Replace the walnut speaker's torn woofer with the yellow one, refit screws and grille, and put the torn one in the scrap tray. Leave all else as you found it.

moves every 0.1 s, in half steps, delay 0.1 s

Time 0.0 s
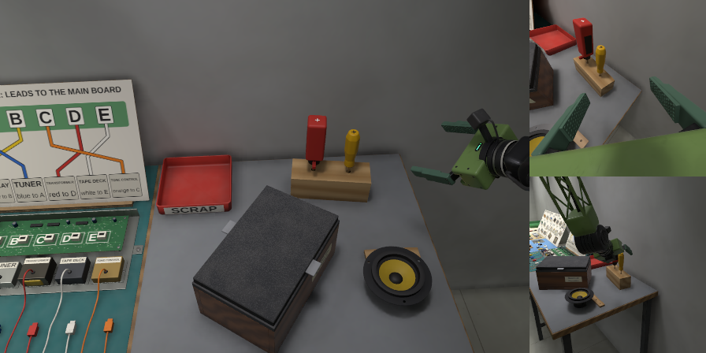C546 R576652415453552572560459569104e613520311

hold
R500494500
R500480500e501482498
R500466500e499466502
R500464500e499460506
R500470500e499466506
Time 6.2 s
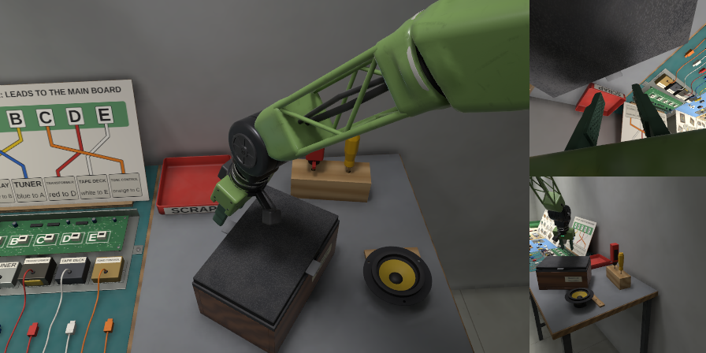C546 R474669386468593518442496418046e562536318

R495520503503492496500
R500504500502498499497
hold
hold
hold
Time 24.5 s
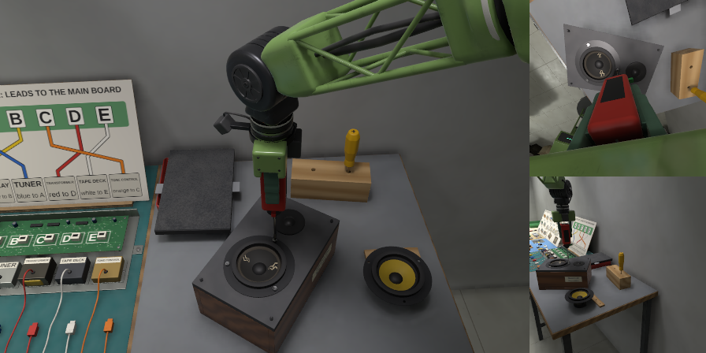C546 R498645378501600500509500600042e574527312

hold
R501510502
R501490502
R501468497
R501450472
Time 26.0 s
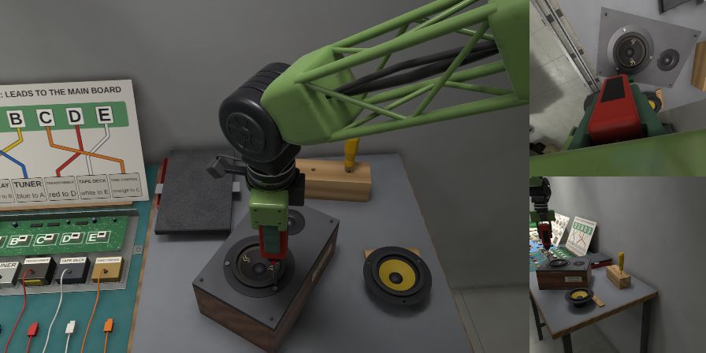C546 R497643352502600500509500600042e578520296

hold
R500508500
R500516500
R500516500
R502512499
R502510499
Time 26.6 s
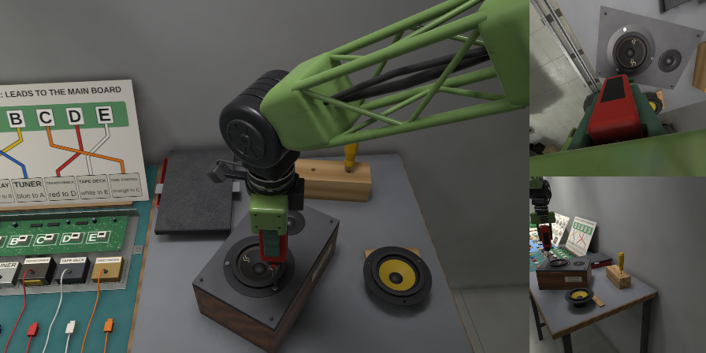C546 R497645353502600500509500600042e577521297

R500512500
R500514500
R500516500
R501516502
hold
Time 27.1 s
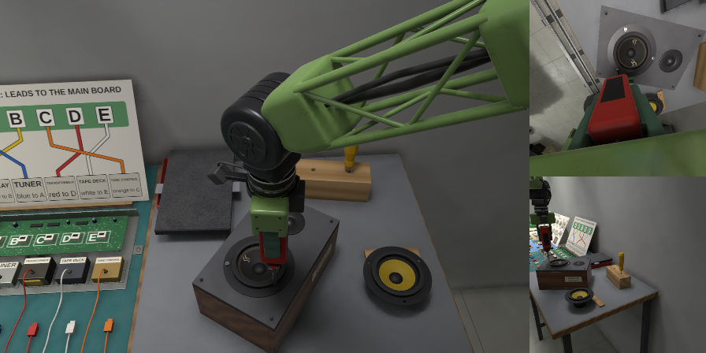C546 R497646352501600500509500600042e577520297

hold
hold
hold
hold
hold
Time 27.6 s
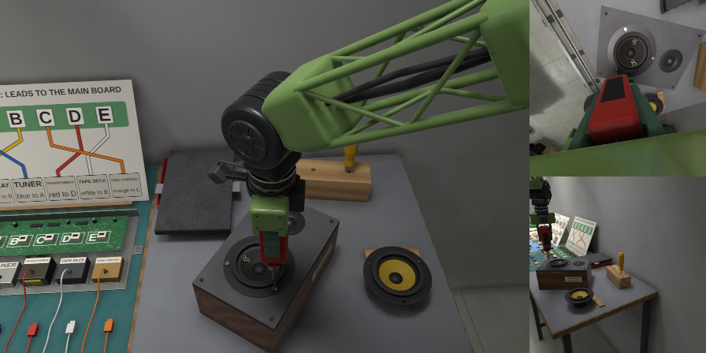C546 R497645352501600500509500600042e577521297

hold
R500516500
hold
R501516502
R501516502
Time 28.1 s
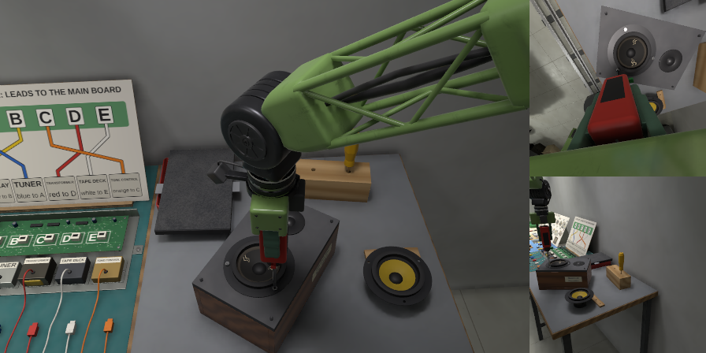C546 R497645352501600500509500600042e577520297

hold
hold
hold
R500516500
hold
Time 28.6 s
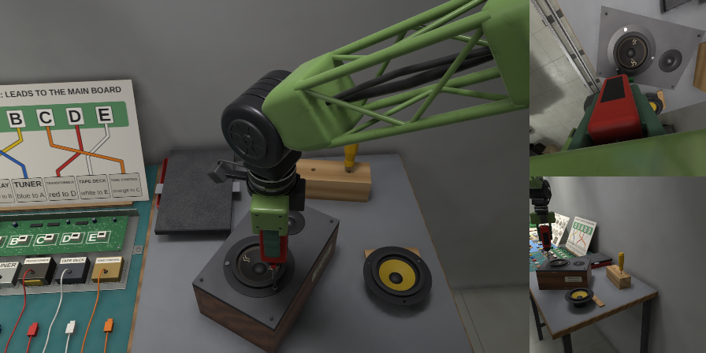C546 R497645352501600500509500600042e577520297

hold
hold
hold
R501516502
hold
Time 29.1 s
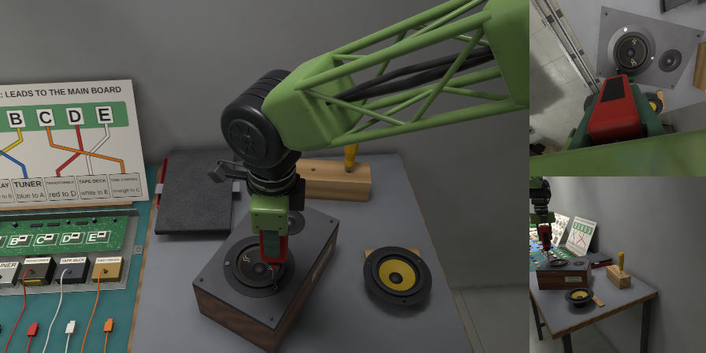C546 R497645352501600500509500600042e577520297

hold
hold
hold
hold
hold
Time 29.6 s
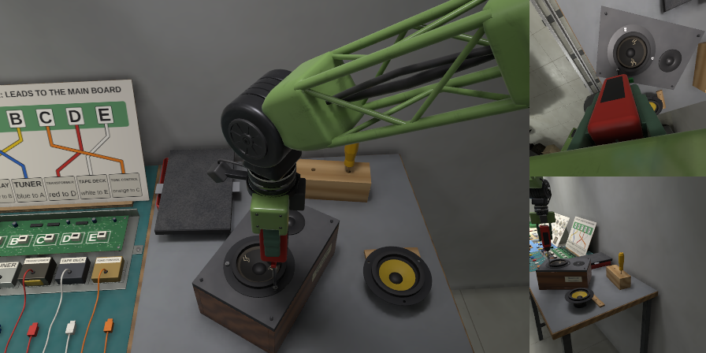C546 R498645352501600500509500600042e577520297

hold
hold
hold
hold
hold
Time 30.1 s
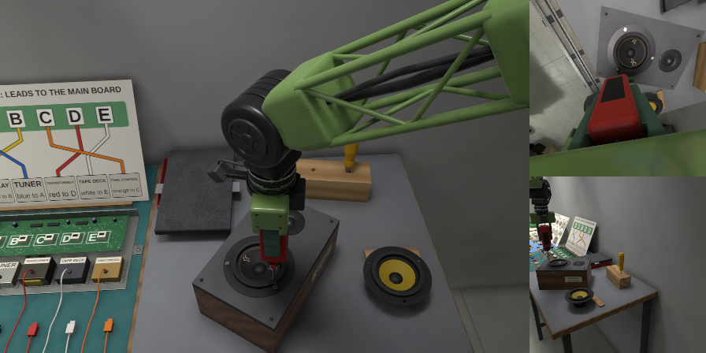C546 R498645352501600500509500600042e577520297

hold
hold
hold
hold
hold
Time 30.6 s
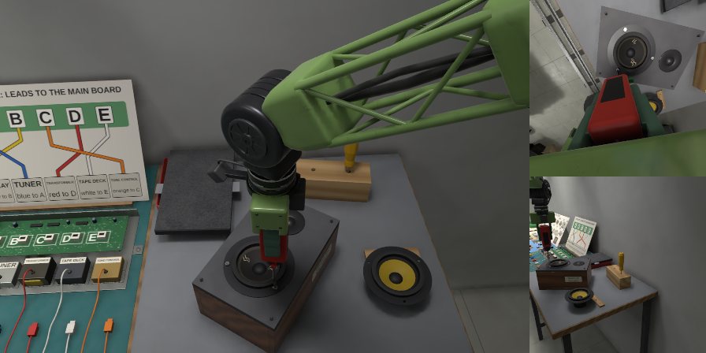C546 R498645352501600500509500600042e577520297

hold
hold
hold
hold
hold
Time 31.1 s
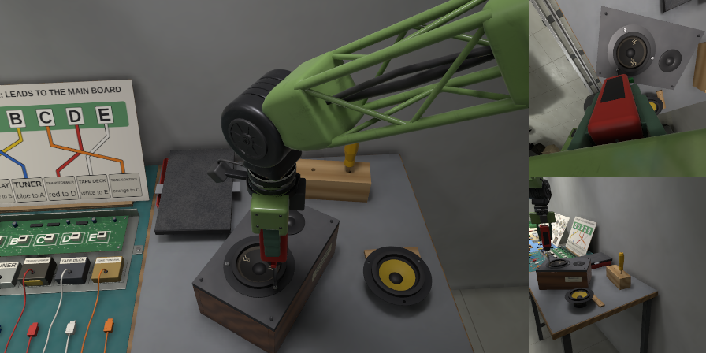C546 R498645352501600500509500600042e577520297

hold
hold
hold
R500492500
R495468503
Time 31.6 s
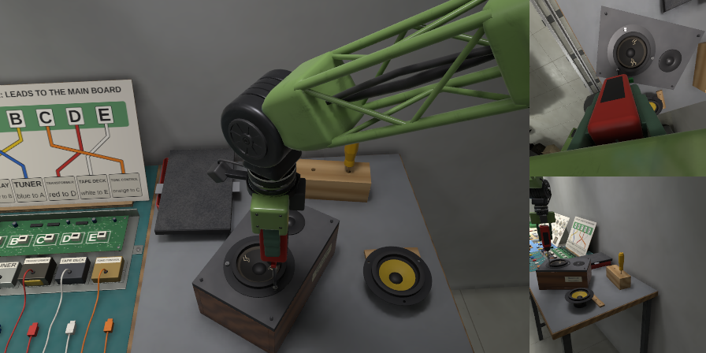C546 R498645352501600500509500600042e577520297

R476452514
R453454526
R433474540
R426492544
R426510544
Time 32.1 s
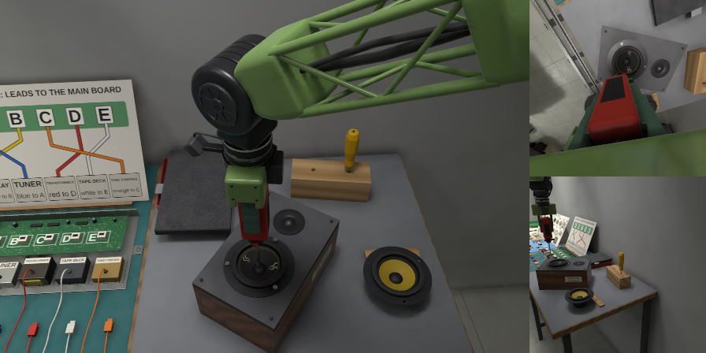C546 R488635358502600500509500600042e573523299

R435522536
R463530520
R490534506
R502520499
hold
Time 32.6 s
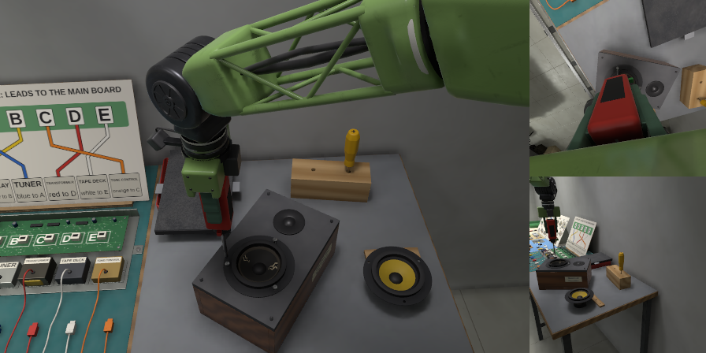C546 R475642365502600500509500600042e561531306

hold
hold
R501506502
R501514502
R500516500
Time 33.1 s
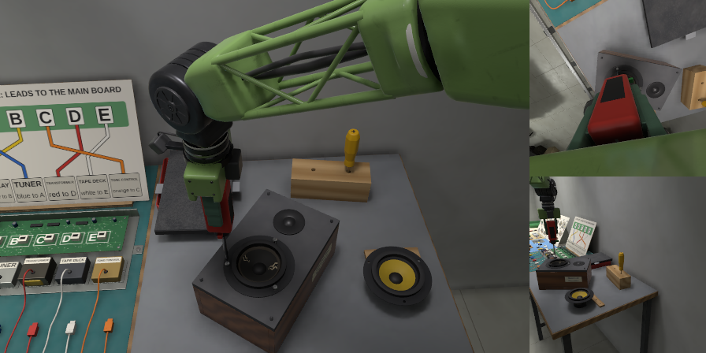C546 R475643366502600500509500600042e561532307

R502512499
R502508499
R500512500
R500514500
hold
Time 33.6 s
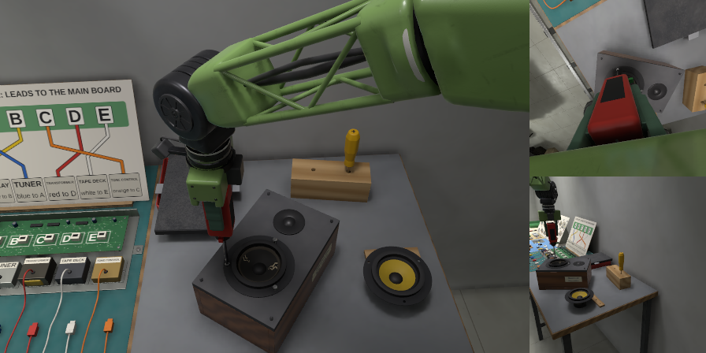C546 R475646365501600500509500600042e561532307

R501516502
hold
hold
hold
hold
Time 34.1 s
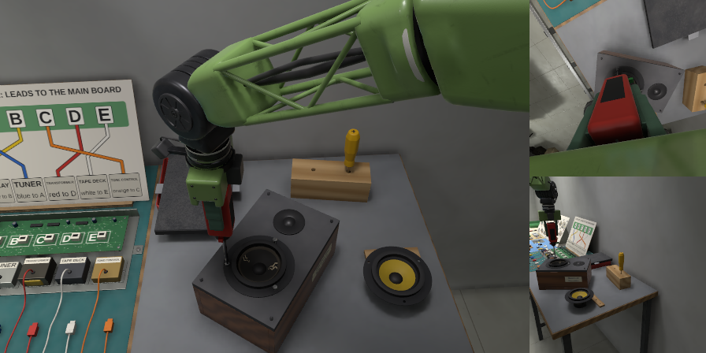C546 R475646365501600500509500600042e561532307

hold
R500516500
R500514500
hold
hold
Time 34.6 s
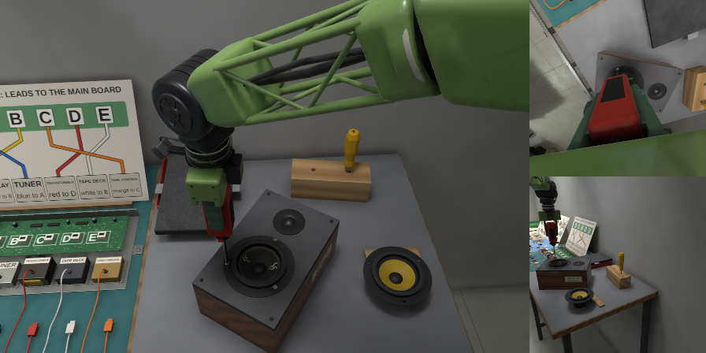C546 R475645365501600500509500600042e561532307

hold
hold
hold
R501514502
hold
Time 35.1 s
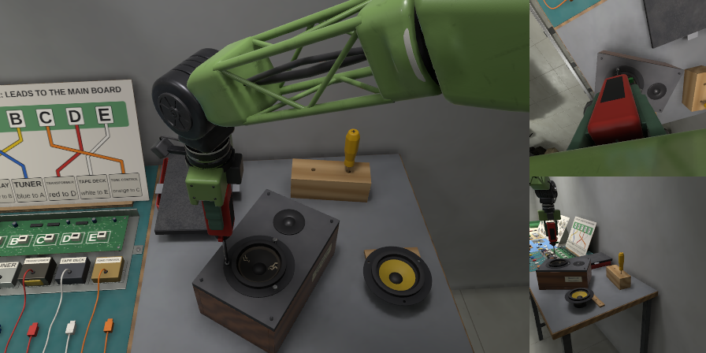C546 R475645365501600500509500600042e561532307

hold
hold
hold
hold
R500514500
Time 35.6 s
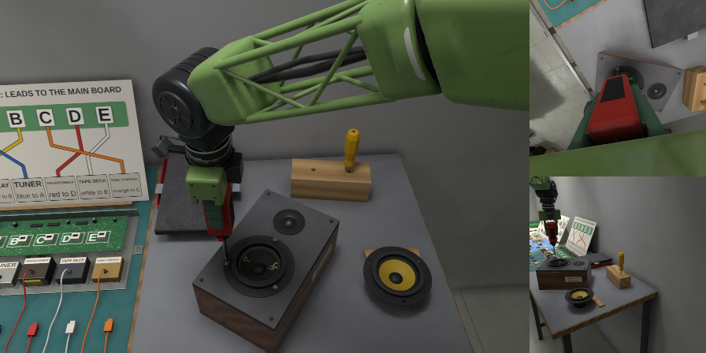C546 R475645365501600500509500600042e561532307

hold
hold
hold
hold
hold
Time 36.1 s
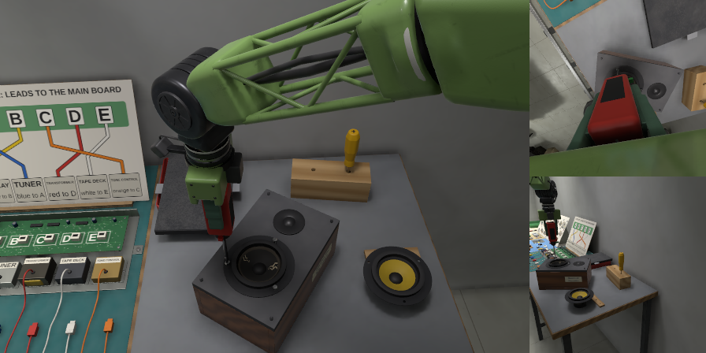C546 R475645365501600500509500600042e561532307

hold
hold
hold
R500502500
R500490500
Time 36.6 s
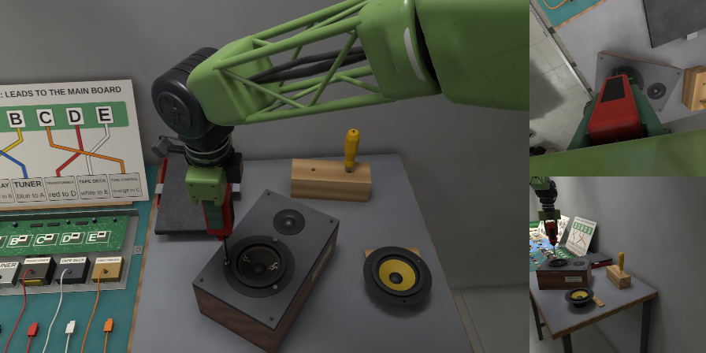C546 R475645365501600500509500600042e561532307

R501480502
R500476500
R500486500
hold
hold
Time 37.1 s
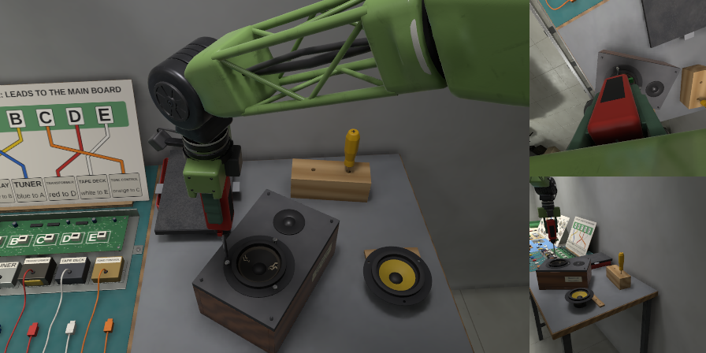C546 R475641366502600500509500600042e562531306

R508480510
R515466523
R531476551
R544500574
R552510585498500501500
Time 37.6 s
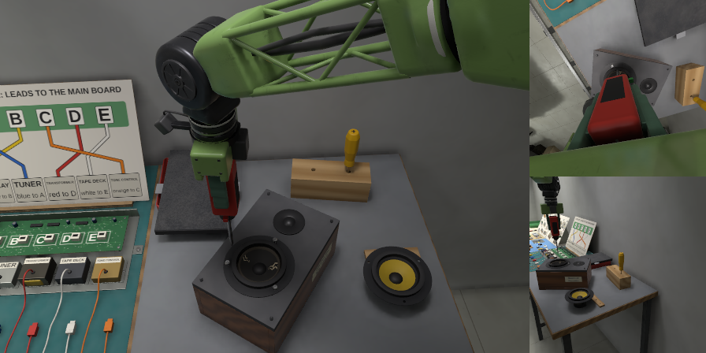C546 R479637371501600500509500600042e565530308

R552508585
R552508585
R551508584
R551508584
R551510584
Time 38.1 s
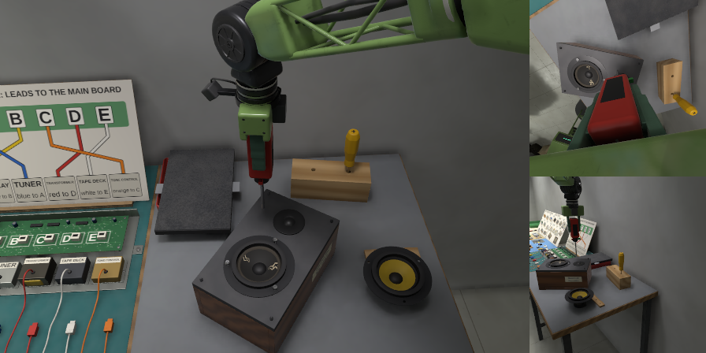C546 R493639395501600499509501600042e570533321

R552512585
R551510584
R551512584
R550514585
R551516584
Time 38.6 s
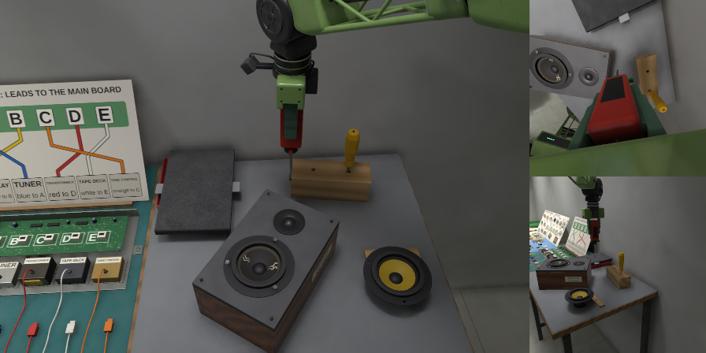C546 R508643419501600499509501600042e575538335

R550518582
R545530573
R536540560
R521546534
R506540510
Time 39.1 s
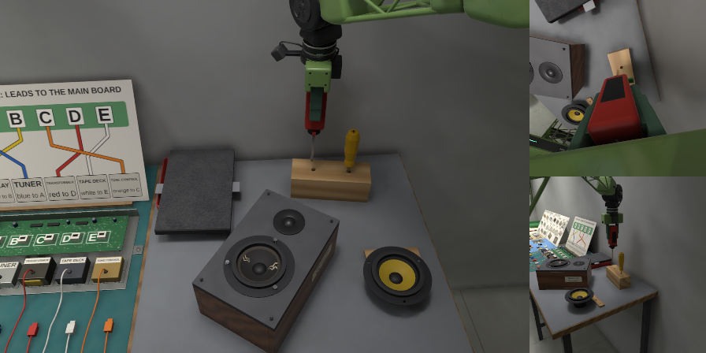C546 R521651439501600499509501600042e579546349

R500522500
hold
hold
R499498498
hold
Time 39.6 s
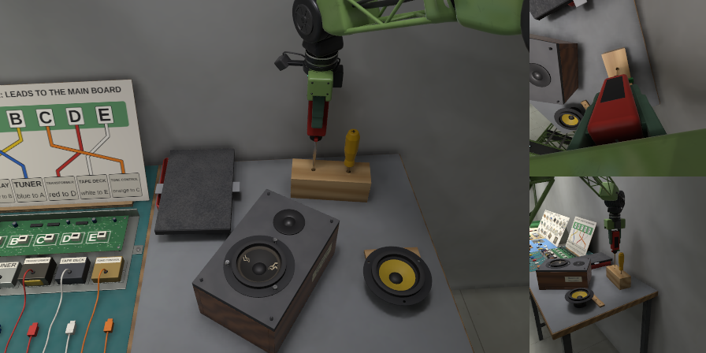C546 R522657441501600499509500600042e578548352

hold
R502510499
R502524499
R500536500502498499500
R500540500
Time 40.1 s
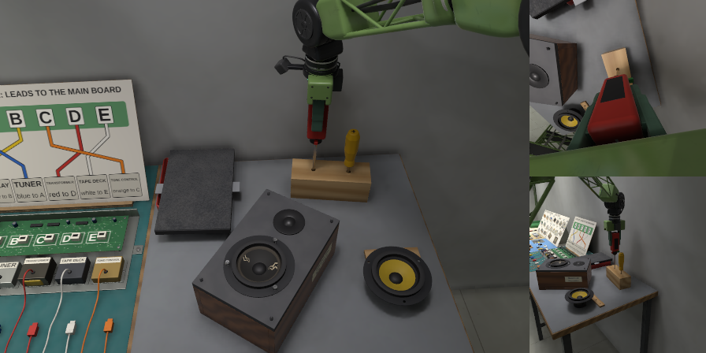C546 R522660441501600499509501600042e578549352

R500548500500500500500
R500552500
R500544500
R502530499
R502514499
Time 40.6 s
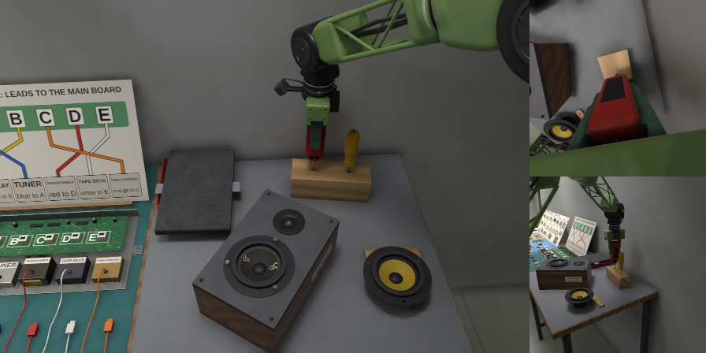C546 R522673441501600500508500600042e575553356

R500506500500500500520
R500500500
hold
hold
hold
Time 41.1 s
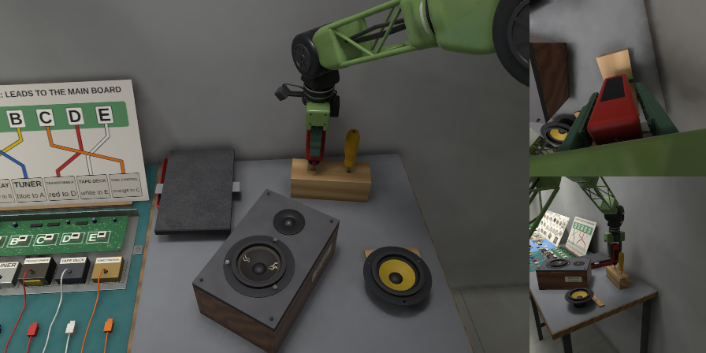C546 R522675441501600500508500600062e575554356

hold
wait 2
R470494503
R443482504500500500496
R451452502
R469416499500498500492
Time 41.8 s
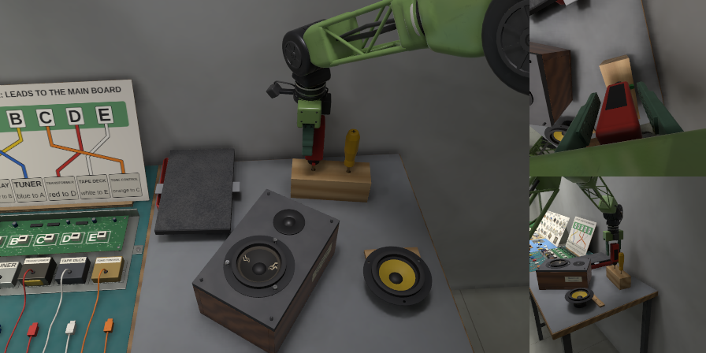C546 R515673441501600500508500600060e572556357

R470404483
R457420464500498500496
R442452445
R429484430500498500495
R426502420
